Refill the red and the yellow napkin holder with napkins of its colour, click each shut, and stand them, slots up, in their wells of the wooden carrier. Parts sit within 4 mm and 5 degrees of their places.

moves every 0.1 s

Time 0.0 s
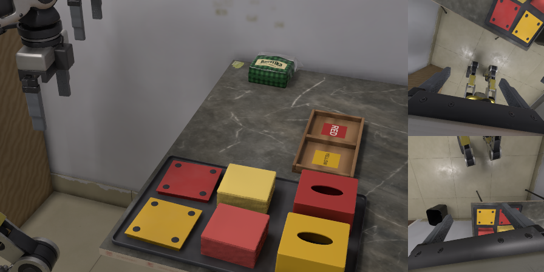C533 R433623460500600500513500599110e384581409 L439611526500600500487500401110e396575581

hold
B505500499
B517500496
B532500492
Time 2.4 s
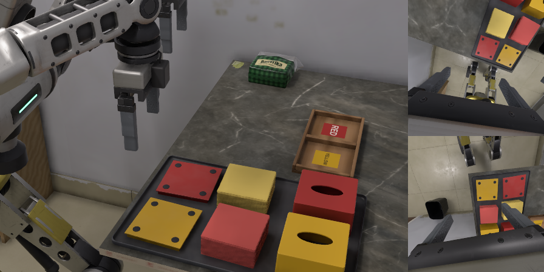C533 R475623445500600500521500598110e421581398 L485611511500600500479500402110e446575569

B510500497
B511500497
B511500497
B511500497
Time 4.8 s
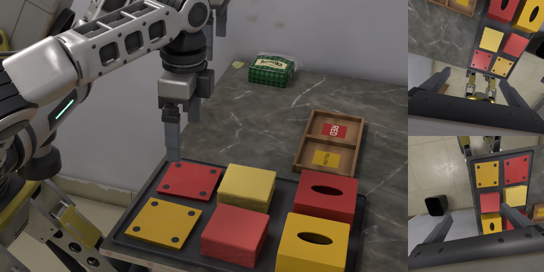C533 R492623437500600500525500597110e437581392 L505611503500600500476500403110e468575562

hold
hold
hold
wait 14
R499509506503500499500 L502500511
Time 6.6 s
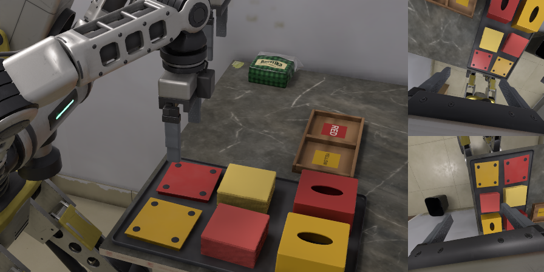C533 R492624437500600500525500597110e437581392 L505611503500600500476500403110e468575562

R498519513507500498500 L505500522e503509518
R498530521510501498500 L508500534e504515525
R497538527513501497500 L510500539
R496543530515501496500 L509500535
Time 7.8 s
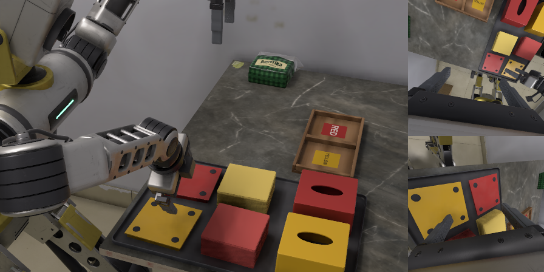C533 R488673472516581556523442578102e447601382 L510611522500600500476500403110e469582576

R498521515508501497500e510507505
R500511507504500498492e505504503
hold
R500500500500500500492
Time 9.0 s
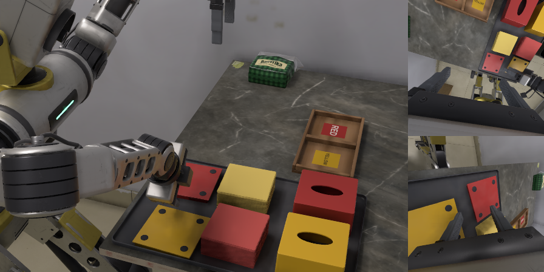C533 R487677475517578561522437575054e450603383 L510611522500600500476500403110e469582576

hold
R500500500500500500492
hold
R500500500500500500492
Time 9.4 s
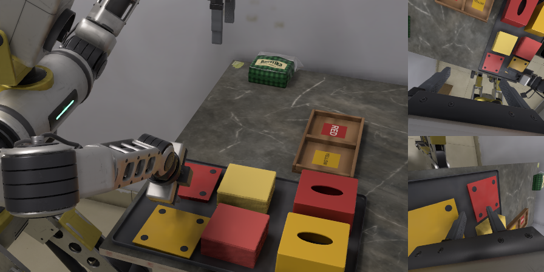C533 R487677475517578561522437575038e450603383 L510611522500600500476500403110e469582576

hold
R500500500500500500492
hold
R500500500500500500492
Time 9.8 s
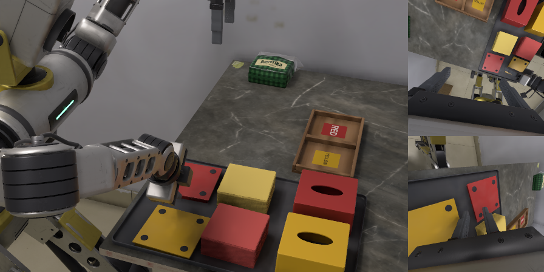C533 R487677475517578561522437575022e450603383 L510611522500600500476500403110e469582576

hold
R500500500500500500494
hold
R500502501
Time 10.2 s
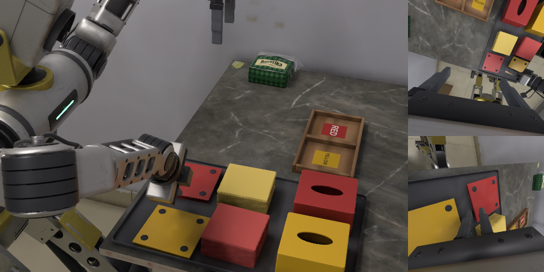C533 R487677475517578561522437575016e450603383 L510611522500600500476500403110e469582576

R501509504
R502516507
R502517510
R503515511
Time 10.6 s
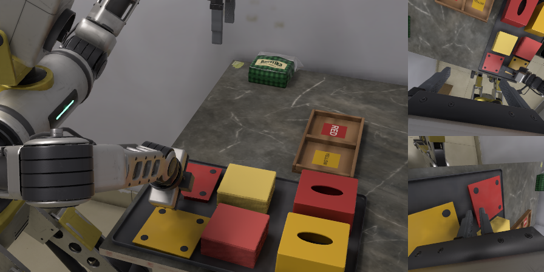C533 R488683479517578561522437575016e454603387 L510611522500600500476500403110e469582576

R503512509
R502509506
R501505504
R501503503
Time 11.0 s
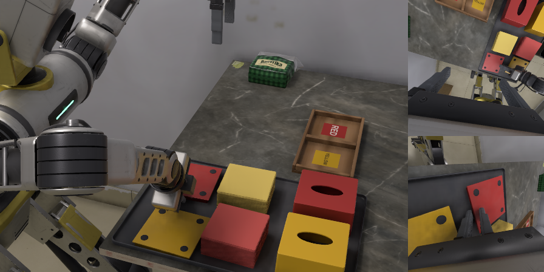C533 R489686481517578561522437575016e458603392 L510611522500600500476500403110e469582576

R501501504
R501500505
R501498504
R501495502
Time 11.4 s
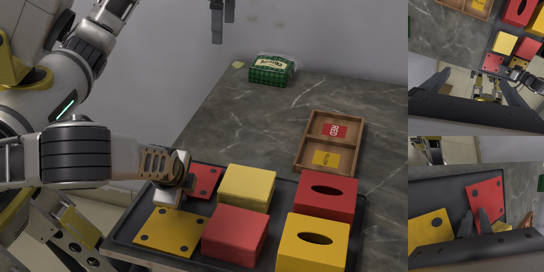C533 R489686483517578560522437575016e459602394 L510611522500600500476500403110e469582576

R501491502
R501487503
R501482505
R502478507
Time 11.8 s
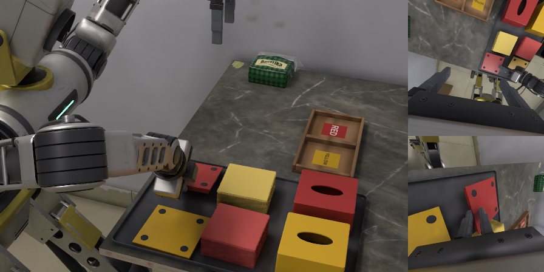C533 R490680484517578560522437575016e457601393 L510611522500600500476500403110e469582576

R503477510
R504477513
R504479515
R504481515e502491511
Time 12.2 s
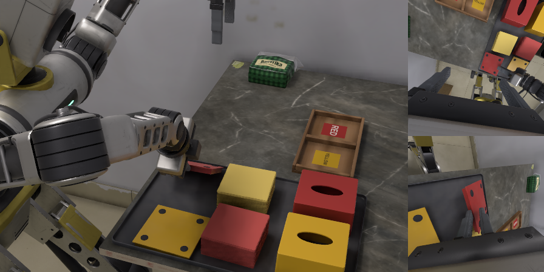C533 R491670490517578560522437575016e457599394 L510611522500600500476500403110e469582576

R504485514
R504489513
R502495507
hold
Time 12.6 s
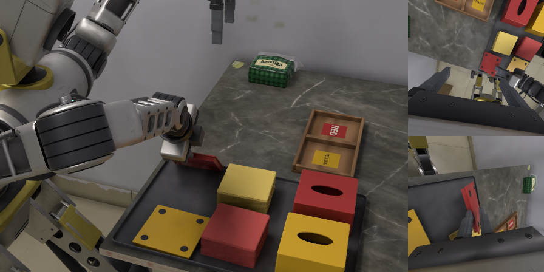C533 R493667494517578560522437575016e458597398 L510611522500600500476500403110e469582576

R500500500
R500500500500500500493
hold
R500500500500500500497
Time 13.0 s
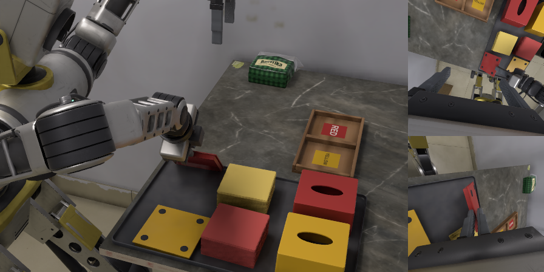C533 R493667494517578560522437575002e458597398 L510611522500600500476500403110e469582576

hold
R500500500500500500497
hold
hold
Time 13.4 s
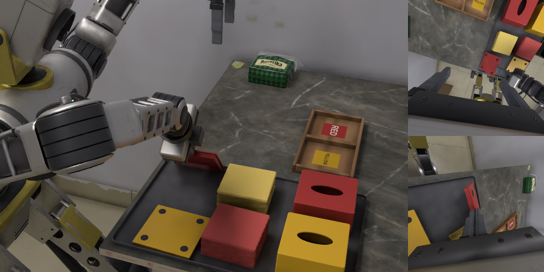C533 R493667494517578560522437575002e458597398 L510611522500600500476500403110e469582576

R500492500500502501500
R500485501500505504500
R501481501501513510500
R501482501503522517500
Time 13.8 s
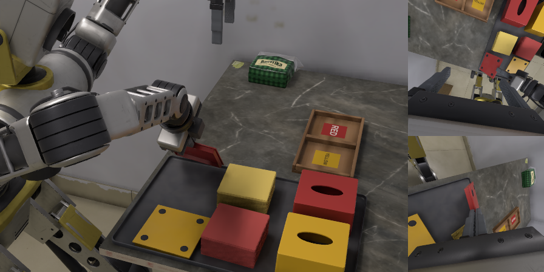C533 R493661494517579559538440570002e457595399 L510611522500600500476500403110e469582576

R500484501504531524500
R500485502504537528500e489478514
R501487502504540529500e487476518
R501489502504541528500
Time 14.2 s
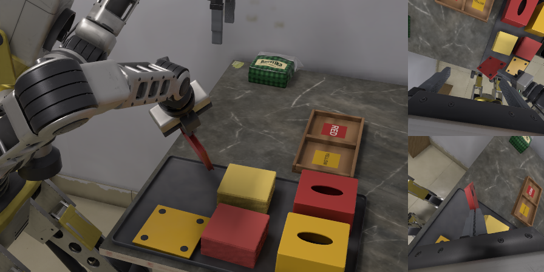C533 R493655495516582555587462531002e452586404 L510611522500600500476500403110e469582576

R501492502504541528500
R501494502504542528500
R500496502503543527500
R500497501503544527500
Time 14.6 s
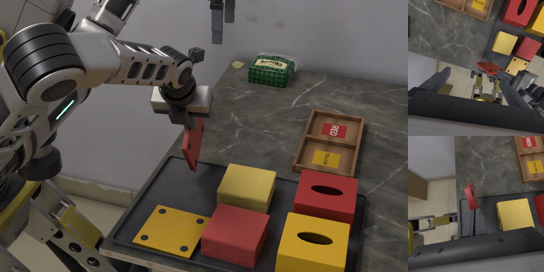C533 R493652496515585550595501470002e448578412 L510611522500600500476500403110e469582576

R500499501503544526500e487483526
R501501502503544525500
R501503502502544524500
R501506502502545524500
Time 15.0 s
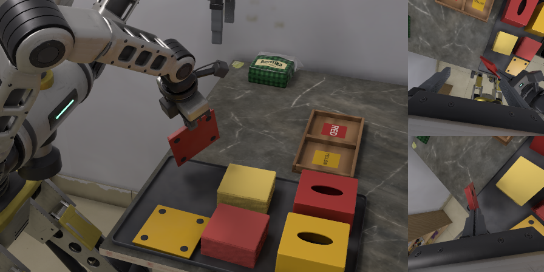C533 R493653496513589544551532420002e443572423 L510611522500600500476500403110e469582576

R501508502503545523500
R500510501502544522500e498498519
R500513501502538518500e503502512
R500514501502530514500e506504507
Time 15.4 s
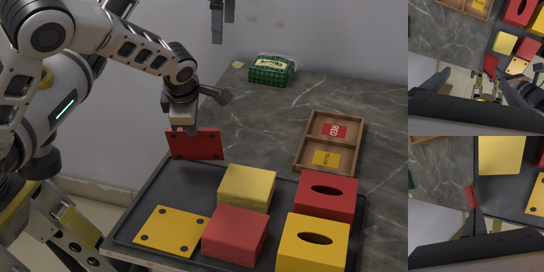C533 R494658497512591540487542410002e441571432 L510611522500600500476500403110e469582576

R500515501501518509500e507505505
R500515500500508504500
R500511500
R500505500500501500518
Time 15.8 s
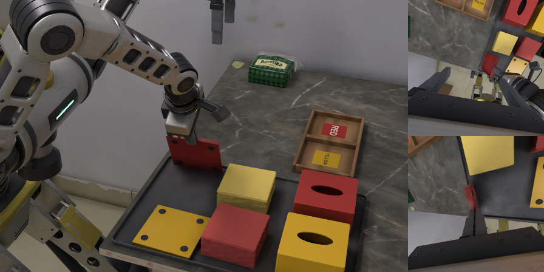C533 R494663497512591539474541412007e444573434 L510611522500600500476500403110e469582576

R500501500500500500500
hold
hold
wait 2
R500500500507500498500
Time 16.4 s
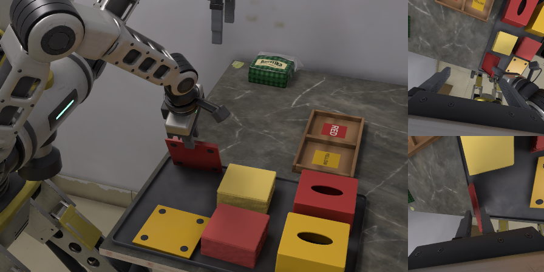C533 R494663497512591539474541412020e444573434 L510611522500600500476500403110e469582576

R500500500513500496500
R500503499512500497500
R500505499508500498500
R499507495506500498500
